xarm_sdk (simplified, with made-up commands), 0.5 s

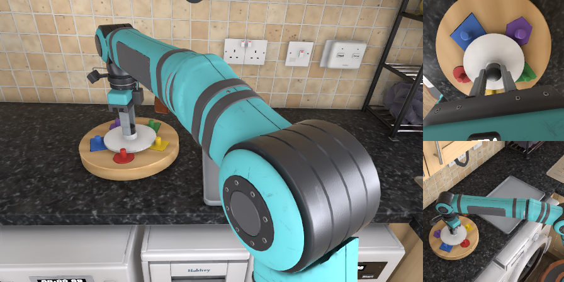R 725 365 78, 0 0 -100, 99 -13 0, 31. Camera 49 201 476, 83 -8 -55, -7 -100 5
arm.set_servo_cartesian([725.1, 364.8, 78.3, -179.9, 0.0, 82.7])
arm.set_gripper_position(237)

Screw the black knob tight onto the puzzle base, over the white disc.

arm.set_servo_cartesian([725.2, 364.6, 81.7, -179.9, 0.0, 82.3])
arm.set_gripper_position(431)
